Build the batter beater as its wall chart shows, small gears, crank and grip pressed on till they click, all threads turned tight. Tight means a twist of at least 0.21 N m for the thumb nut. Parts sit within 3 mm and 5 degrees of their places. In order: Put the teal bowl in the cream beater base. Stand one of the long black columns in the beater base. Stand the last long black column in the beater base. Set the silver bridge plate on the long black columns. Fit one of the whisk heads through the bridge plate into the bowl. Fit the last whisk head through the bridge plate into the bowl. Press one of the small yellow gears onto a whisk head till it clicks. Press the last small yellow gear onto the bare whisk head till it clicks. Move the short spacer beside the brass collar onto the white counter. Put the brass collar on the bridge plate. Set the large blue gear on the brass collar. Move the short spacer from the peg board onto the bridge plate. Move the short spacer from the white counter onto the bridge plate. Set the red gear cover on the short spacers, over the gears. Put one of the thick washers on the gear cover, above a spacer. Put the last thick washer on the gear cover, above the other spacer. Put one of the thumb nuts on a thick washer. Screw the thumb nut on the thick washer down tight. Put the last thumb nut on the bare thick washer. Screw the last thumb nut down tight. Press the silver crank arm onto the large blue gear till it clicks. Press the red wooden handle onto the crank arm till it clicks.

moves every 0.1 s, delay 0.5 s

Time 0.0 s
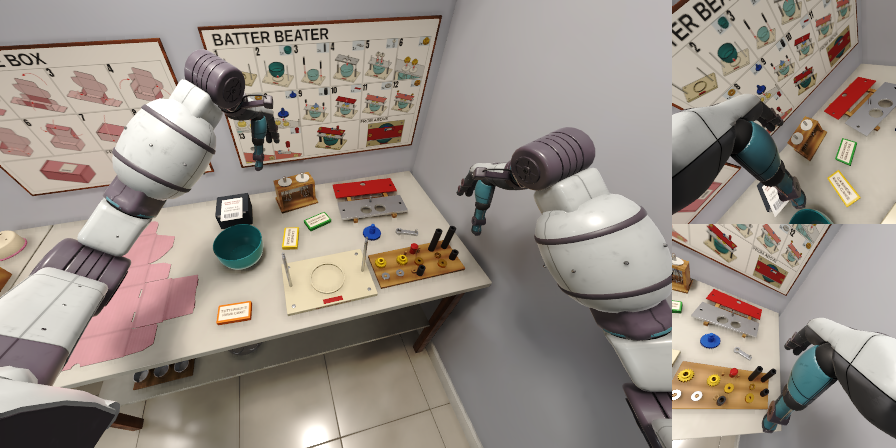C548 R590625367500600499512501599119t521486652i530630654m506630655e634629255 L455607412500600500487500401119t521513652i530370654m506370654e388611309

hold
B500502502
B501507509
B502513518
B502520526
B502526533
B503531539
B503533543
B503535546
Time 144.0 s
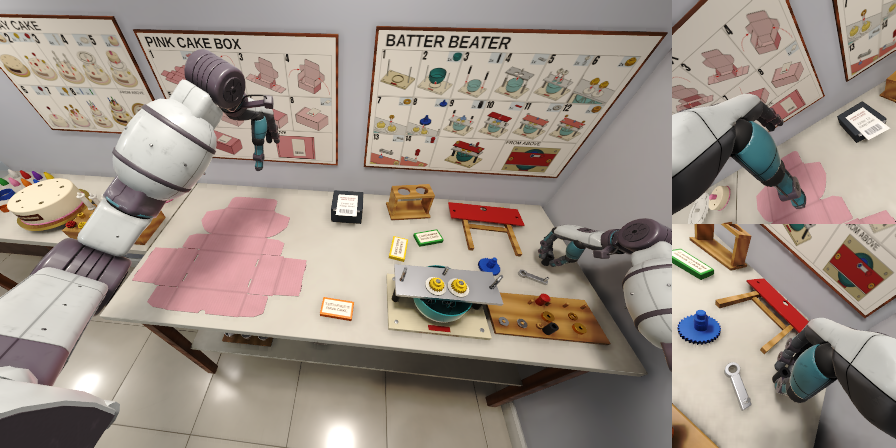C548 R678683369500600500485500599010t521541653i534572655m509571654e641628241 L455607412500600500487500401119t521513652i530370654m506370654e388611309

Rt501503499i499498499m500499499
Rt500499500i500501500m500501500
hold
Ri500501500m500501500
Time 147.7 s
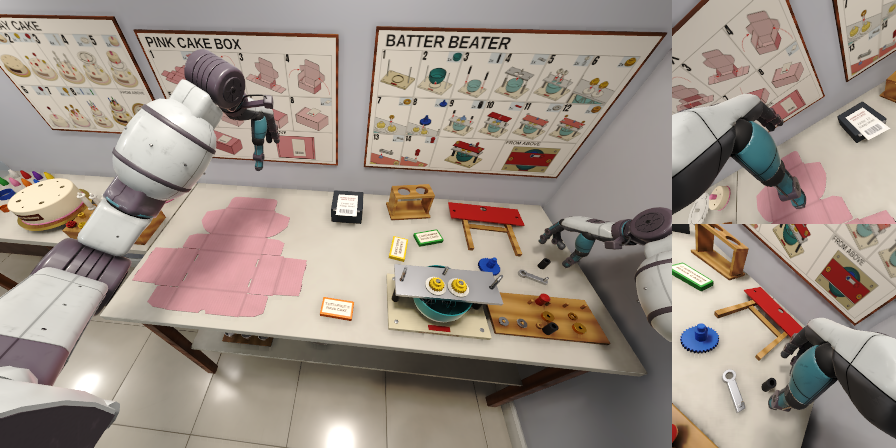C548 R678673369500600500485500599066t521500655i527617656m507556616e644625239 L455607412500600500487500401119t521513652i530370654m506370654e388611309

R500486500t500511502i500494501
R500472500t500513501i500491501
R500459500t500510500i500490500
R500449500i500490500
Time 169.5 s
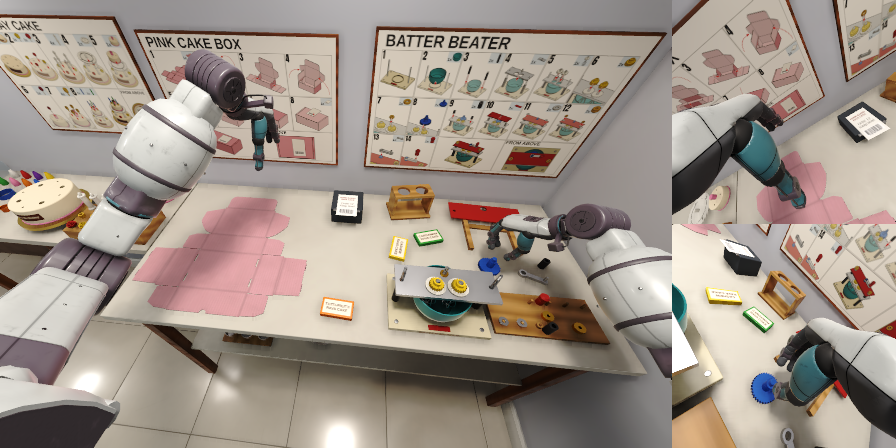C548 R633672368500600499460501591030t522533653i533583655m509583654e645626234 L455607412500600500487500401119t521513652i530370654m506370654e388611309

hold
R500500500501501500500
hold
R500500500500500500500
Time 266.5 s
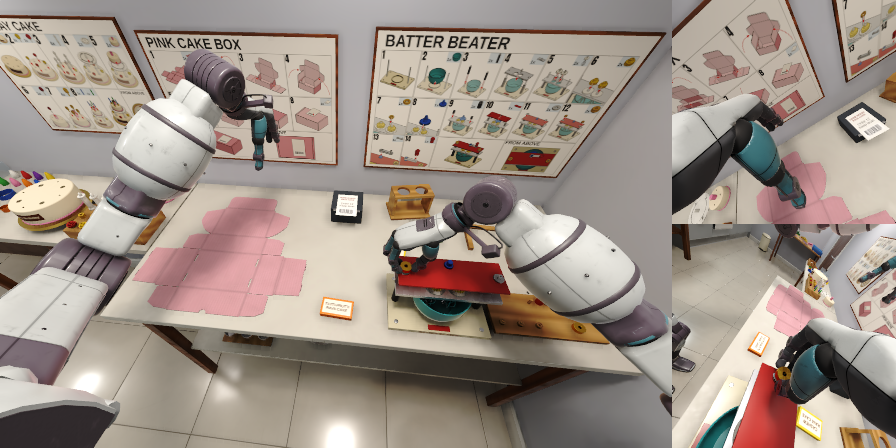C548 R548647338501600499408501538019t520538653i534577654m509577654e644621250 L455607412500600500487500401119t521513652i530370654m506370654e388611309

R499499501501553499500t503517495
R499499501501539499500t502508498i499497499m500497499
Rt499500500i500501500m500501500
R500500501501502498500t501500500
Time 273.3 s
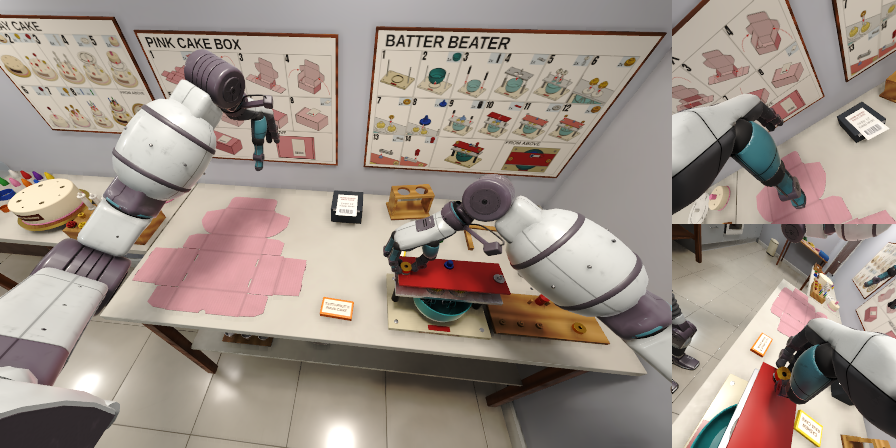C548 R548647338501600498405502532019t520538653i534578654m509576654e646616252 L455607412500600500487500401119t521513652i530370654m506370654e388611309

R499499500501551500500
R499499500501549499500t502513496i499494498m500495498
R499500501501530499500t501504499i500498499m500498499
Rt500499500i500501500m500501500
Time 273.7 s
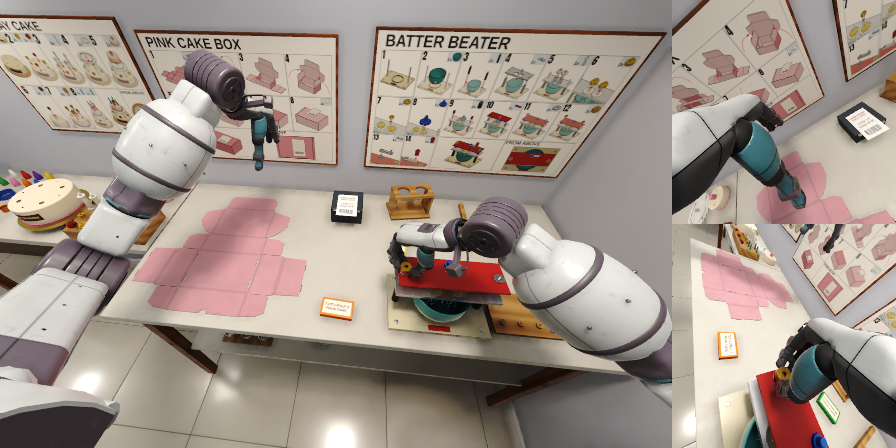C548 R548647337500600499448501585019t520538653i534578654m509576654e644624243 L454607412500600500487500401119t521513652i530370654m506370654e388611309

R499500500500499498500
R500500500500493499500t501500500m500501500
R500500501500477499500t501500500i500501500m500501500
R500500500500459499500t501498500i500503500m500503500
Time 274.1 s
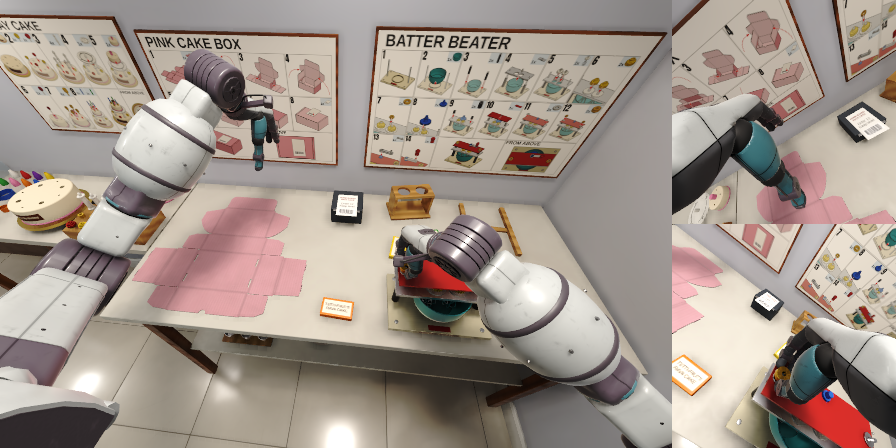C548 R548647337499600500507501600020t520537653i534578654m509576654e631637245 L455607411500600500487500401119t521513652i530370654m506370654e388611309

R500500500500450500500t500497500m500504500
R501500500499449501500m500504499
R501499501499451502500m500502500
R501499502499453502500m500502500
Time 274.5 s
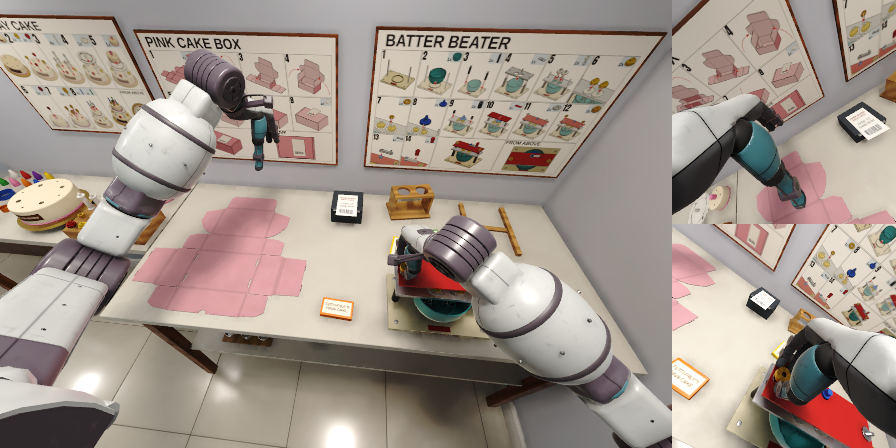C548 R548647337501600500493501600023t520535653i534580654m509578654e634634245 L455607412500600500487500401119t521513652i530370654m506370654e388611309

R500500501499453502500t501500500e502485520
R500500501499452502500i500501500
R500499500498450501500
R500500500498449500500t500501500
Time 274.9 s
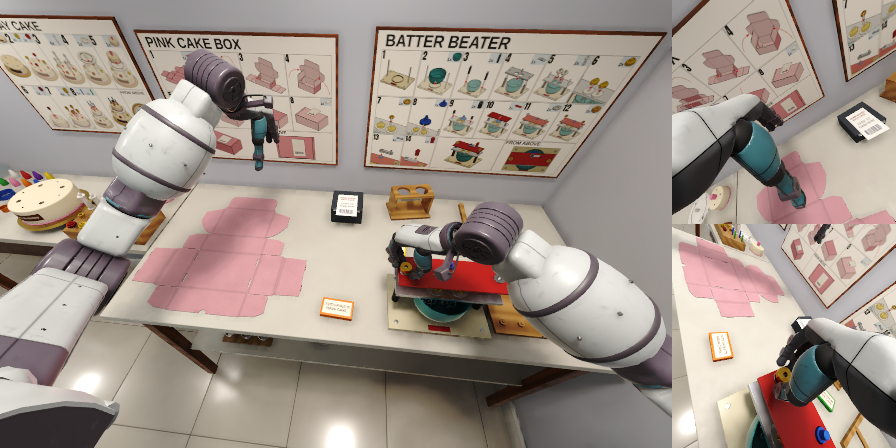C548 R548647337502600500429502571030t520532653i534582654m509582654e647619246 L454607412500600500487500401119t521513652i530370654m506370654e388611309

R499500501498449500500t500504500i500497500m500497500
R499499501498450500500t500505500m500496500
R499499501499463500500t500505500i500497500
R499499501499483499500t500499500i500497501m500496501
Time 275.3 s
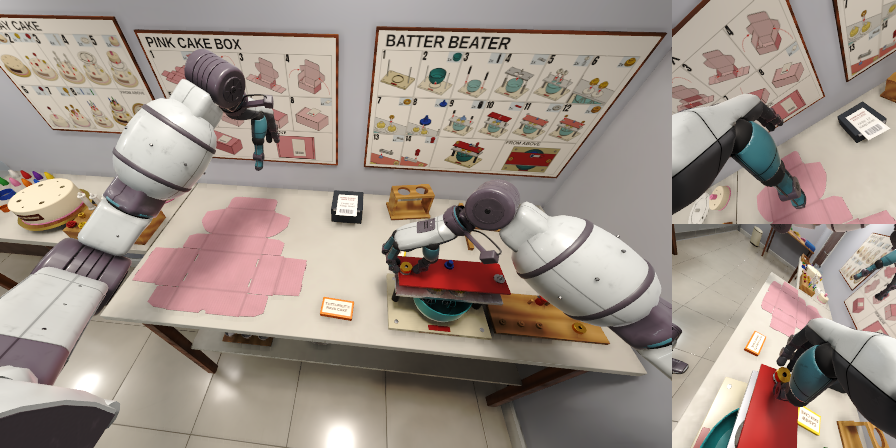C548 R548647338501600501400501509031t521532653i534583654m509583654e646614257 L455607412500600500487500401119t521513652i530370654m506370654e388611309

Ri500497501m500496501
Ri500495500m500496500
Rt500507499i499498499m500499499
R500500500500515500500t501514497i499497498m500497498
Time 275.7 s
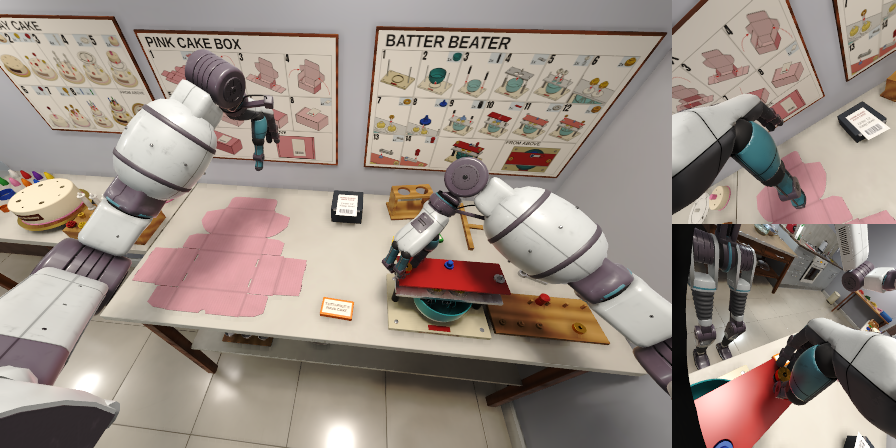C548 R548647338499600501416500445025t522535654i534580654m509580654e638613272 L455607412500600500488500401119t521513652i530370654m506370654e388611309

R501500500500536500500t502518495i499495498m500495497
R501500499500549500500t502518495i499494498
R500500498501552501500t502517495i499493498m499494497
R500500498502551501500
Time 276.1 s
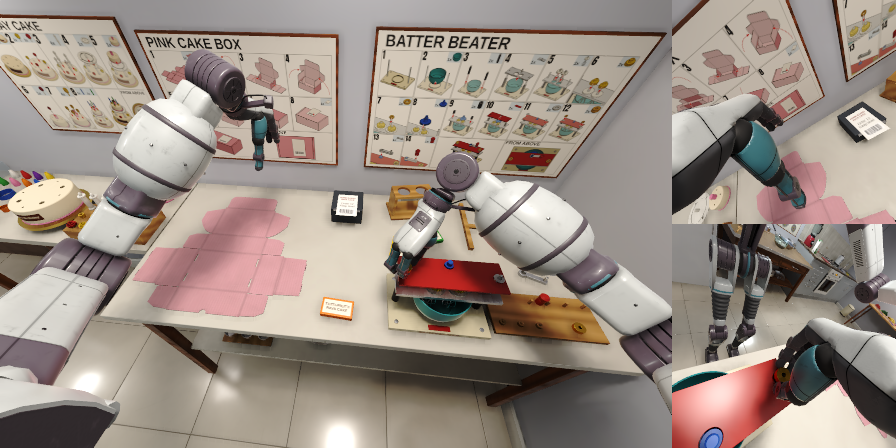C548 R548647338500600500418500442023t521534653i534577655m509577655e636613274 L455607412500600500487500401119t521513652i530370654m506370654e388611309

R499500499502549501500
R499499499501547501500m500494498e509508467
R499499499501546501500
R499500499502547501500
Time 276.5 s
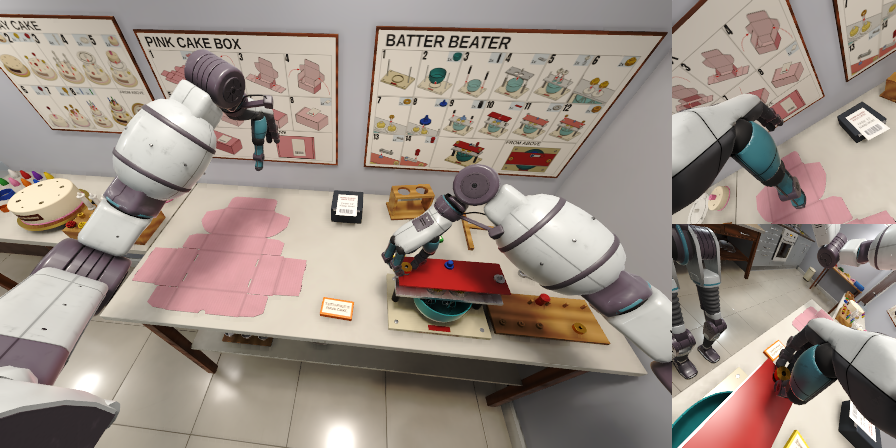C548 R548647338501600499400501500020t521537653i534578654m509577654e644614260 L455607412500600500487500401119t521513652i530370654m506370654e388611309

R499499500502548500500
R498499500502549500500
R498500500501551499500
R499499500501548499500t502512497i499495498m500496498
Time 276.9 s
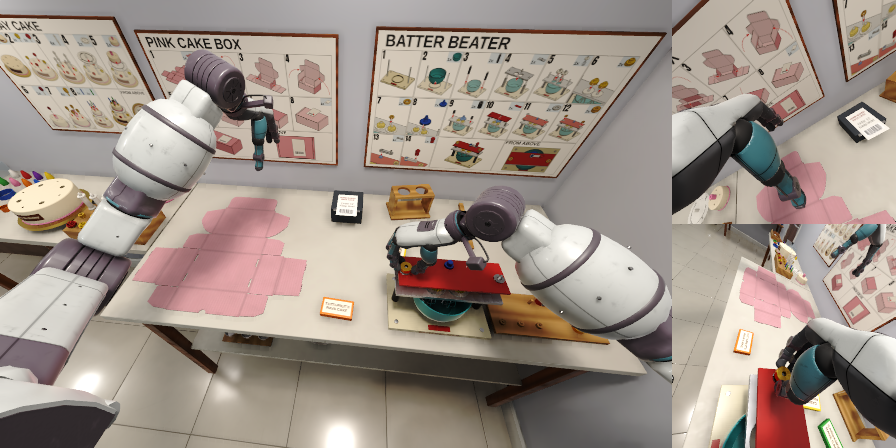C548 R548647338501600498423502564020t520537653i534578654m509577654e648617247 L455607412500600500487500401119t521513652i530370654m506370654e388611309

R498499501501528499500t501503500i500498500m500499500
R498500501t500499500i500501500m500501500
R500500501500498499500
R500500500500492499500t501501499i500502500m500501500
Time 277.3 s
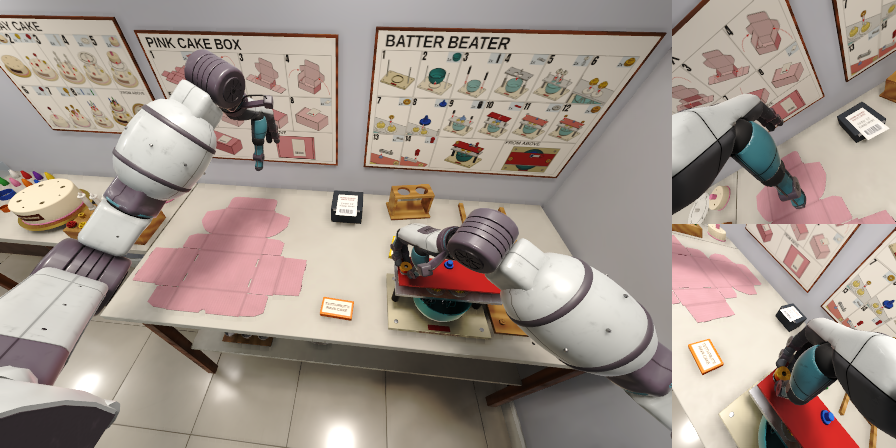C548 R548647338499600499484501599020t521537653i534578654m509577654e639629245 L455607412500600500487500401119t521513652i530370654m506370654e388611309

R500500500500475499500t501500500i500502500m500501500
R499500501500458499500t501498500i500503500m500503500
R501500501500451500500m500503500
R502500500499451502500
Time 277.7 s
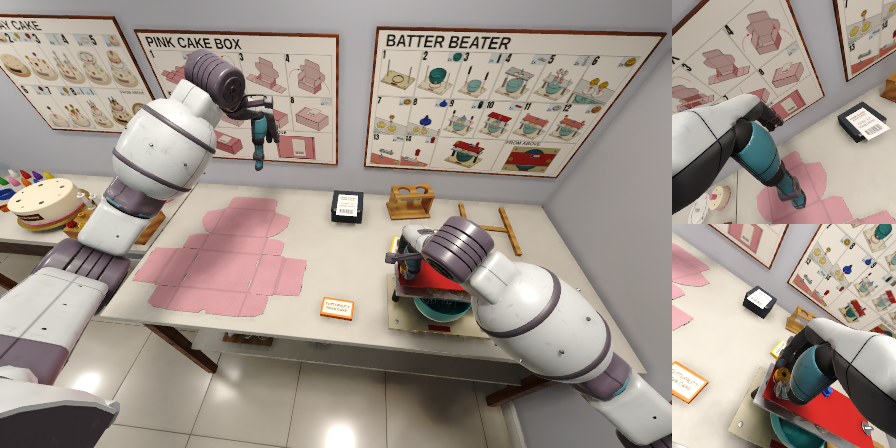C548 R548647338500600500507500600023t520534653i534579654m509578654e632635247 L455607412500600500487500401119t521513652i530370654m506370654e388611309

R501500500499452502500i500501500m500502500
R500499501499453502500i500501500m500502500e511479514
R500499501499454502500
R500499501499454501500
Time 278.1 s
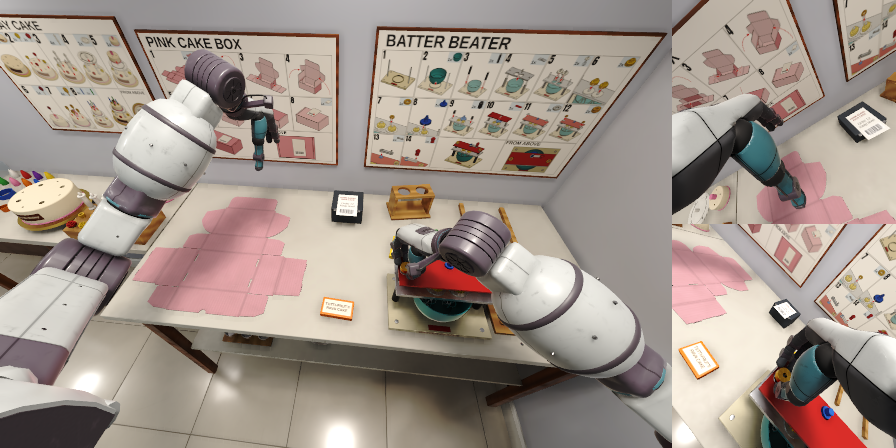C548 R548647338502600500458501591028t521533653i534582654m509581654e644624245 L455607412500600500487500401119t521513652i530370654m506370654e388611309

R500499501499452501500
R500500501498450501500i500501500
R500500501498449500500t500503500i500497500m500497500
R499499501499449499500t500504500i500496500m500496500
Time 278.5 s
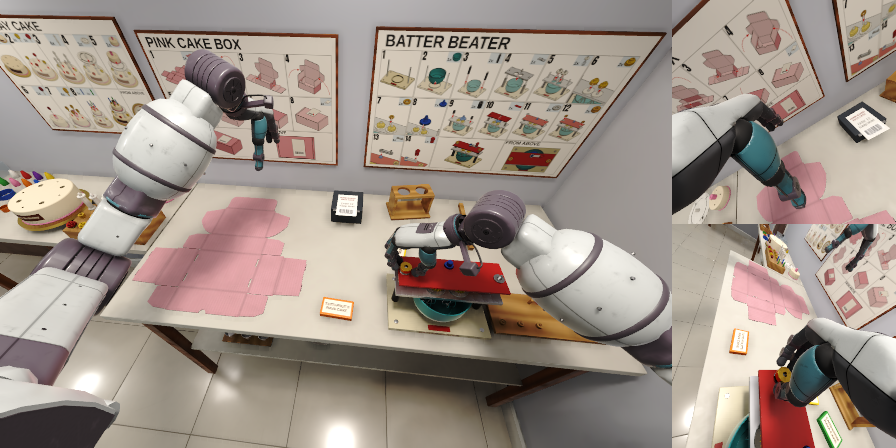C548 R548647337501600500410501543030t521533653i534583654m509583654e649613250 L455607412500600500487500401119t521513652i530370654m506370654e388611309

R499499501499462499500t500504500m500496500
R499499500498481499500t500500501i500496500m500496500
Rt500499500i500496500m500496500
Rt500501499i500501500m500501500
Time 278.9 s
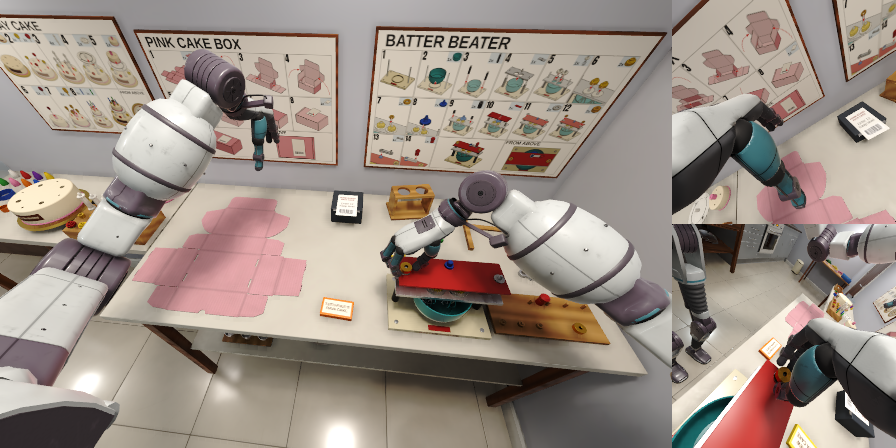C548 R548647337500600501404500474029t521533653i534583654m509583654e643612265 L455607412500600500487500401119t521513652i530370654m506370654e388611309

Rt501509498i499499499m500499499
Rt502516496i499495498m500496498
R500500500500505500500t502519495i499493498m500493497
R499500500500523500500
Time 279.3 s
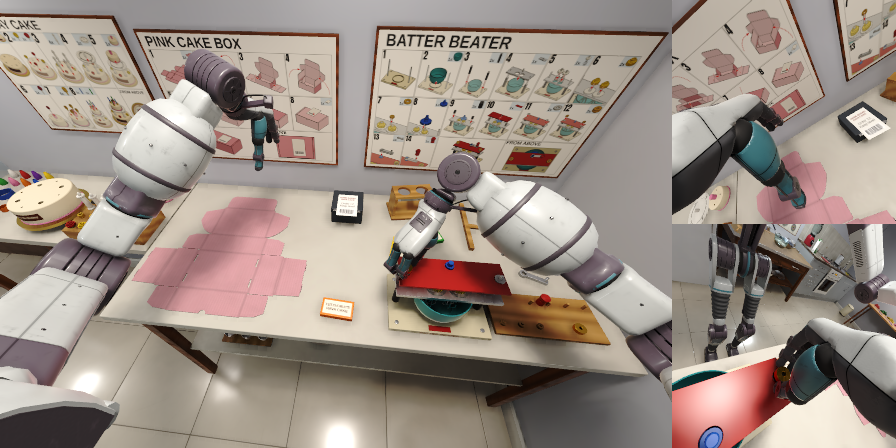C548 R548647337500600500419500442024t521534654i534578655m509578654e638611274 L455607411500600500487500401119t521513652i530370654m506370654e388611309

R499500499501542500500i499493498m499492497
R500500499501551501500
R500500499501552501500
R500500500501549501500
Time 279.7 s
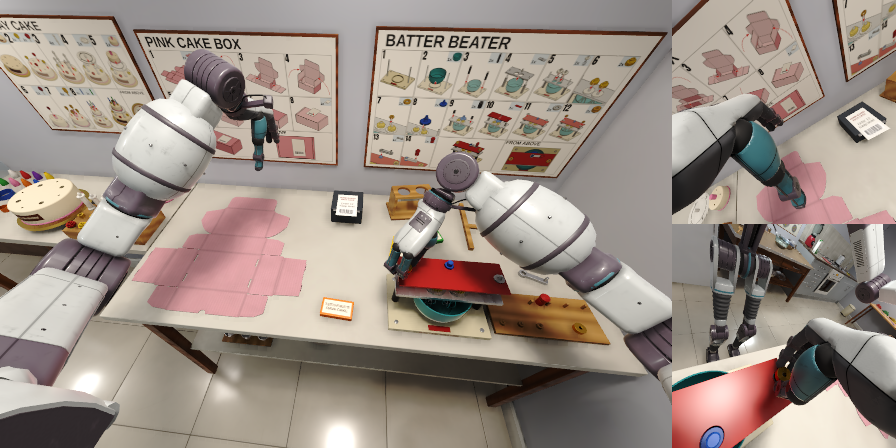C548 R548647337501600500417500444021t521537653i534578654m509578654e638611273 L455607411500600500487500401119t521513652i530370654m506370654e388611309

R499500500502547501500
R499500500502546501500
R500500500502545501500e498515476
R500500500501546500500
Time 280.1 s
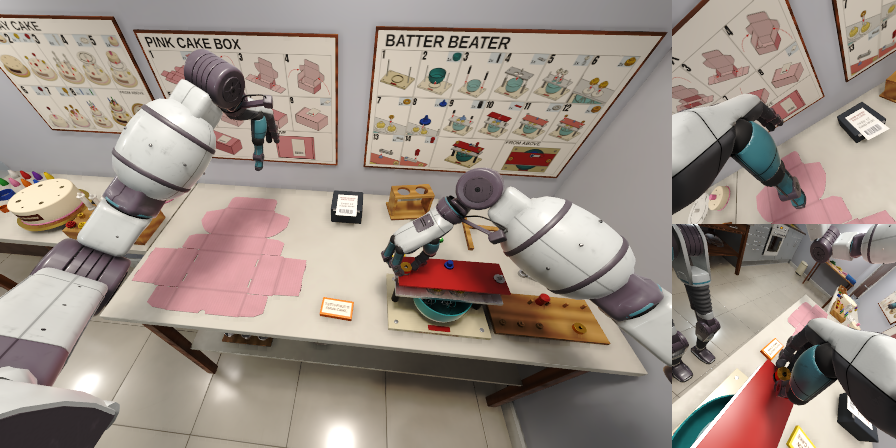C548 R548647338501600499400501508020t521537653i534577654m508578654e646612258 L454607412500600500487500401119t521513652i530370654m506370654e388611309

R499500501501548500500
R499500501501550499500
R500500501501551499500
R500500501501542499500t502509498i499497499m500496499
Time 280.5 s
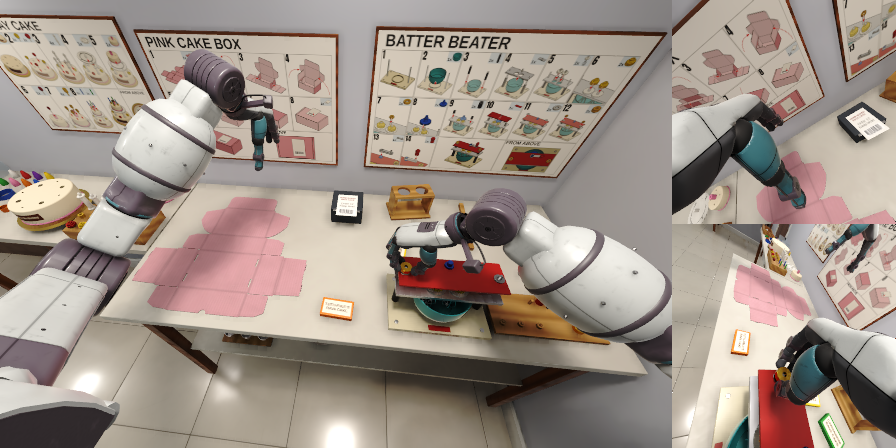C548 R548647337500600499427501568020t521537653i534577654m508578654e650615246 L455607412500600500487500401119t521513652i530370654m506370654e388611309

R500500501501522498500t500501500i500499500m500499500
R500500501501504498500t500499500i500501500m500501500
R500500500500497498500
R501501500500487499500t501500500i500502500m500501500
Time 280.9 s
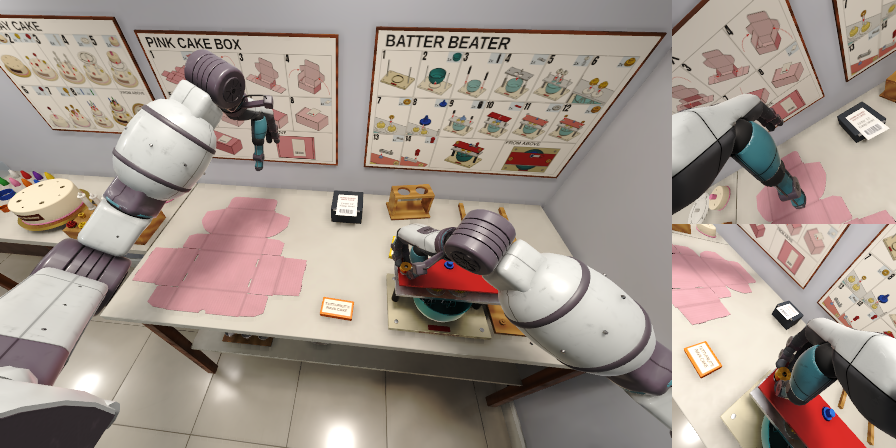C548 R548647338499600499490501599020t520537653i534576654m508578654e639629246 L455607412500600500487500401119t521513652i530370654m506370654e388611309

R500501500500469499500m500501500
R501500500499455500500t500498500i500503500m500503500
R502500501499451500500t500499499i500502500
R502500501500451501500i500502500
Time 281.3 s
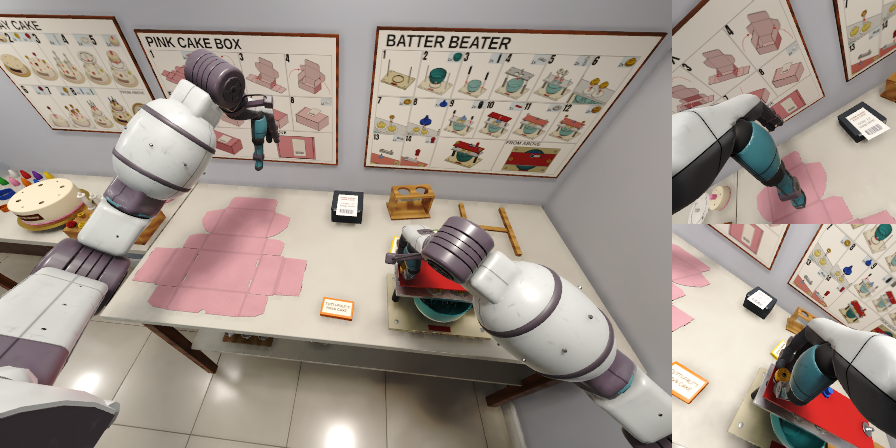C548 R548647338500600500507500600024t520534653i534577654m508579654e634633247 L455607412500600500487500401119t521513652i530370654m506370654e388611309

R501500501499452502500i500502500m500502500
R500499501499453502500t500500501i500502500
R500499501499454502500i500502501
R500499501499454501500t501500501e490496528
